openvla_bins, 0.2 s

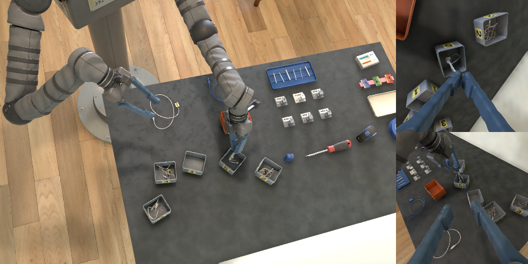R -148 -79 1221, 69 45 56, -29 89 -36, 36. L 141 59 1371, 5 68 73, 55 59 -59, 1. Camera 2226, 10 -34 -93

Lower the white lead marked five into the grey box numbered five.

128 128 128 128 128 128 73 125 139 148 140 175 175 0
